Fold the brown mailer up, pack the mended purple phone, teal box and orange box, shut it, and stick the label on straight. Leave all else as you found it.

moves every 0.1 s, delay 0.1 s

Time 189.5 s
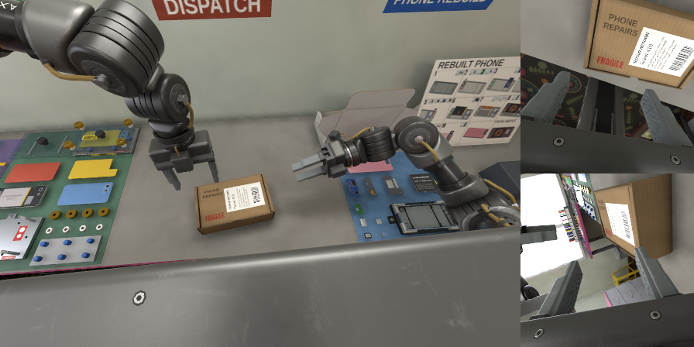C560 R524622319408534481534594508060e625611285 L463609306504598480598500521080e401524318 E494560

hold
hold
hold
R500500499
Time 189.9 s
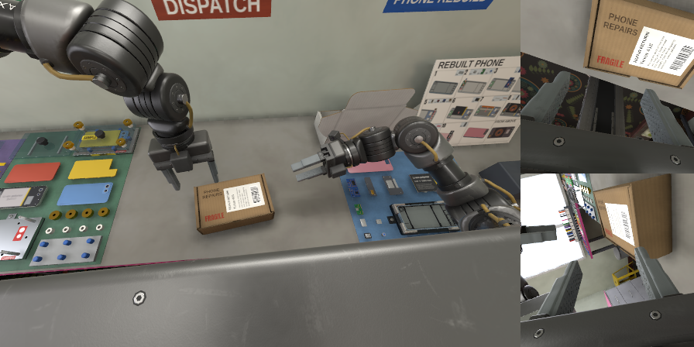C560 R524622319408534481534594508060e625611285 L463609306505598480598500521080e401524318 E494560

hold
hold
R499500499
hold
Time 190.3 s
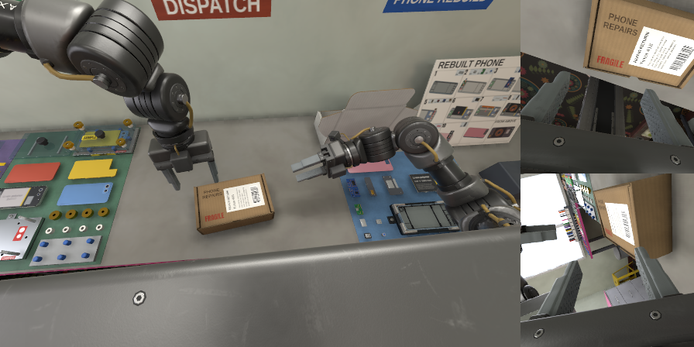C560 R524622319408534481533594508060e625611285 L463609306505598480598500521080e401524318 E494560

hold
hold
hold
hold
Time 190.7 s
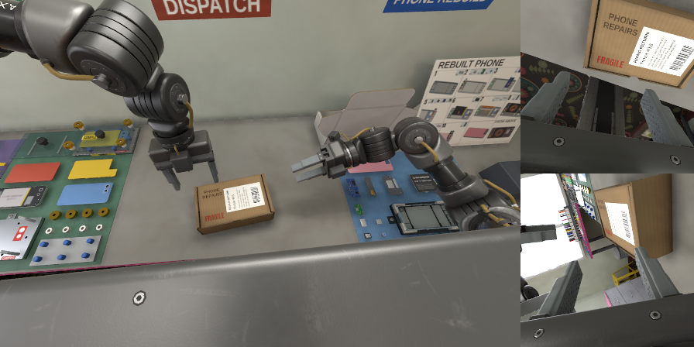C560 R524622319408534481534594508060e625611285 L463609306505598480598500521080e401524318 E494560

hold
hold
hold
hold
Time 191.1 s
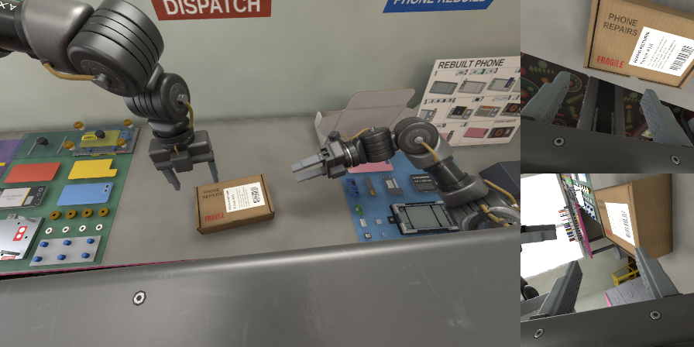C560 R524622319408534481533594508060e625611285 L463609306505598480598500521080e401524318 E494560

done
